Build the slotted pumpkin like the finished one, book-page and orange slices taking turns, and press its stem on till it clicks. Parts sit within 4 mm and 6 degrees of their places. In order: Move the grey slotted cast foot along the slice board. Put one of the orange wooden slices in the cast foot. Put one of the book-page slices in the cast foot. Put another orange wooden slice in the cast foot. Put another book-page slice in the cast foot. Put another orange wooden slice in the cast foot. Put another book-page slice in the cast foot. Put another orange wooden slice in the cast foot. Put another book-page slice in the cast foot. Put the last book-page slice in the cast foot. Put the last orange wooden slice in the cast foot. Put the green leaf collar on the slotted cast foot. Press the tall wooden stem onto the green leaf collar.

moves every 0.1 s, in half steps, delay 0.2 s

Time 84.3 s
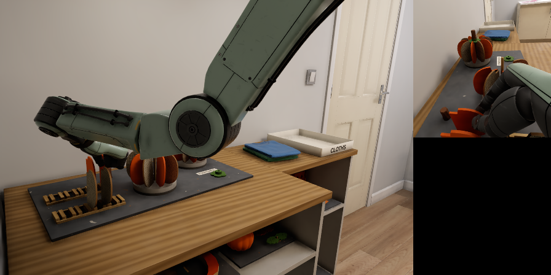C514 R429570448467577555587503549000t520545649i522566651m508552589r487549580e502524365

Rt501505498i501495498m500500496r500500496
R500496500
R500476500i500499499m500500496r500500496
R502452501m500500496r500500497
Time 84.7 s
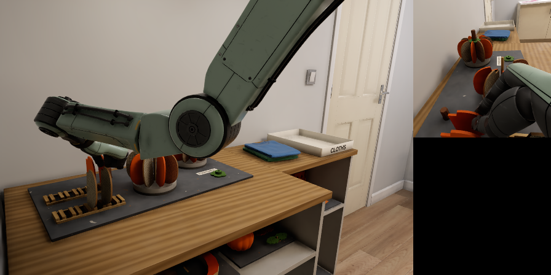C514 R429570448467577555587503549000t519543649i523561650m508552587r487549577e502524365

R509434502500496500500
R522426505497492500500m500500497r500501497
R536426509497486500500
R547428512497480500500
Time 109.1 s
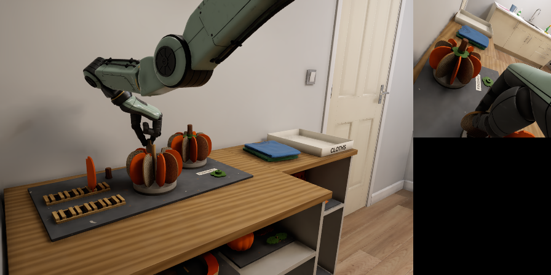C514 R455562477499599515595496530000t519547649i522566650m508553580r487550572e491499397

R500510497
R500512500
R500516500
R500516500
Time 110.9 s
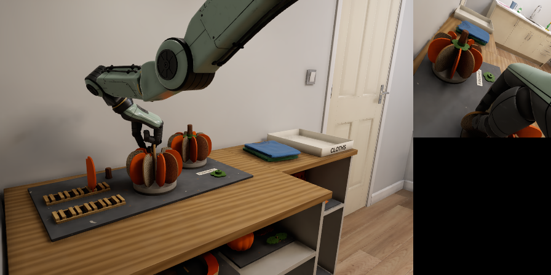C514 R455568476498599515596497529000t519545649i522568650m508553580r487550572e491500397

Rm500501505r500499506
Rm500501504r500500505
Rr500500503
R499496502m500500502r500500502
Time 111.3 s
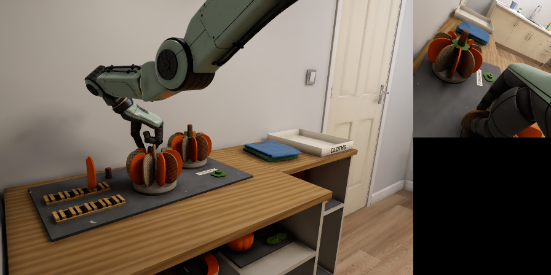C514 R455568476498599515596497529004t519540649i521572650m508553585r487548577e491500397

R499478504m500500502
R496458505
R490450500502498501500m500499502
R483450489504496501500
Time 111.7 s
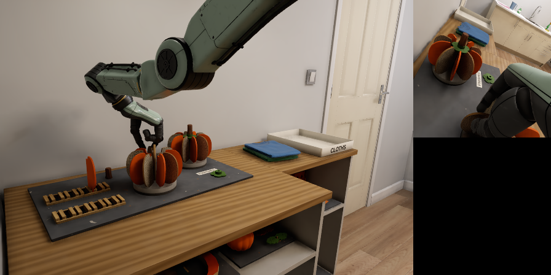C514 R455564476498599515596497529004t519540649i521573650m508554588r487548579e491500397

R471464466509492505500
R458480445515488507500
R447492423518486507500
R440498409518484507500
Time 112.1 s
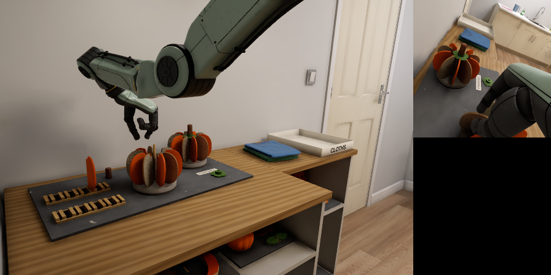C514 R448555470494598521594498535004t519540649i521573650m508553589r487548579e492506390

R439506404516486508500
R442510406515488507500
R446514414512490505500
R450516428509492505500
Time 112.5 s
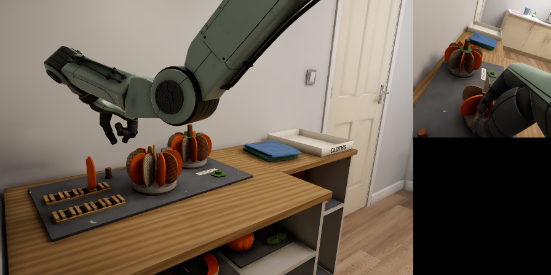C514 R436555452486594532590499543004t519540649i521573650m508553589r487548579e493514378

R458524453506494505500
R469530477505496504500
R481528495
R491522505
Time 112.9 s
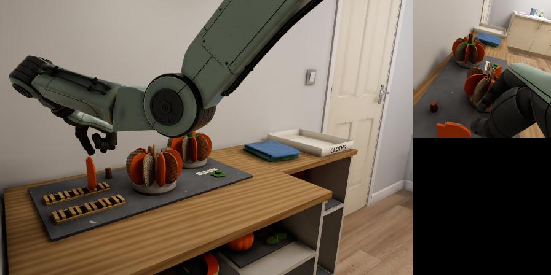C514 R425560439481591538588498548004t519540649i521573650m508553589r487548579e491516367

R495512506
R499504502500500500500
hold
hold
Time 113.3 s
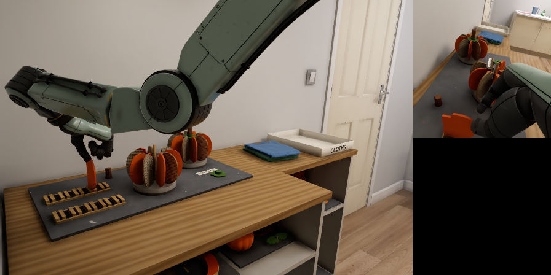C514 R424563440481591538588498548004t519540649i521573650m508553589r487548579e489515368

R497506503
R495512506
R492518509
R492520509499500502500t500502500i500497500
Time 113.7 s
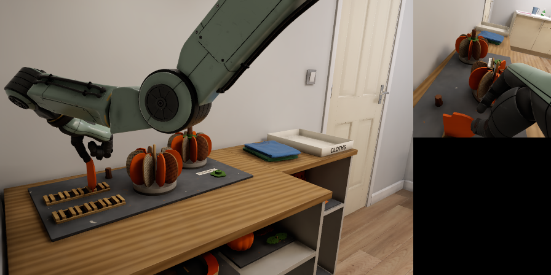C514 R423564440481591538587498548004t519540649i521573650m508553589r487548579e489514368

R492518509t500505500i501494500
R495516509t500505500
R496512507t500505500i501494500
R496508505t500505500i500494500
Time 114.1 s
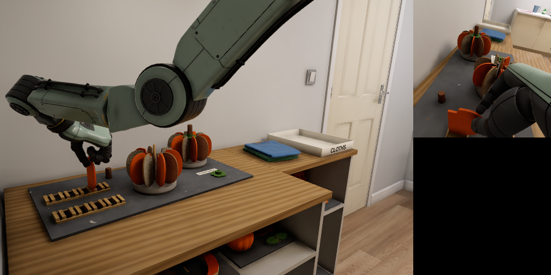C514 R422568442481591537588499548000t519544649i522568651m508553589r487548579e487512370

Rt500505500
R500502500t501502499
Rt501505498i501494498m500500497r500500497
Rm500500496r500500496
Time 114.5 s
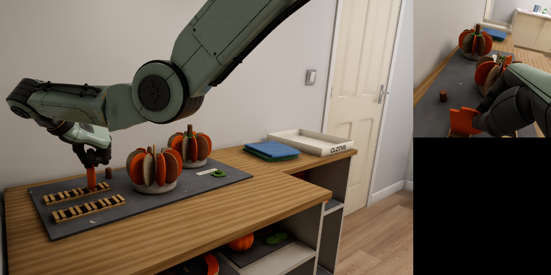C514 R421569443481591537588499548000t519546649i522565651m508553589r487548579e486511370

R500498500t500508498i501493498
R500476500t500507498m500500496r500500497
R500450503501498498500t501507498m500500496r500500497
R510430513499488494500
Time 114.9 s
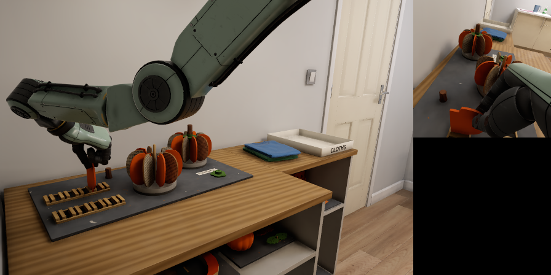C514 R421568443481591537587499549000t519546649i522565651m508553585r487548575e487512370

R519424524498476490500m500500497r500501498
R526432532495466488500
R531444538494462485500
R532454539494458485500r500501499
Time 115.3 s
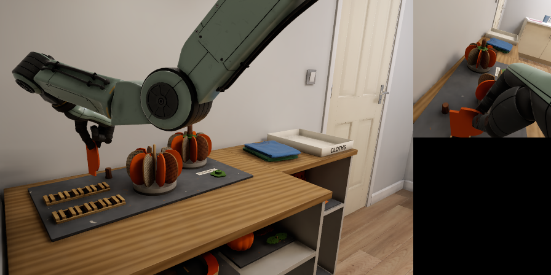C514 R424554446481592533580495559000t519546649i522565651m508553581r487549573e490514370

R531460541496456486500
R534464541495456488500
R534464541495456488500
R537468540493454489500
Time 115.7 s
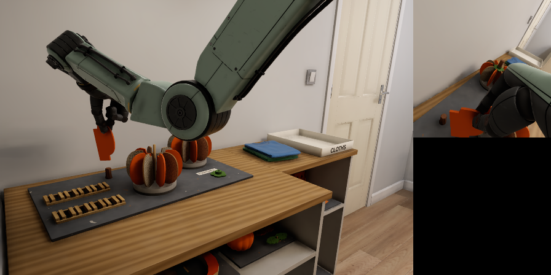C514 R431544454482596523556491582000t519546649i522565651m508553580r487550572e498519373

R537470540492454491500
R539474540492454491500
R539476540491454492500
R541478541491452495500
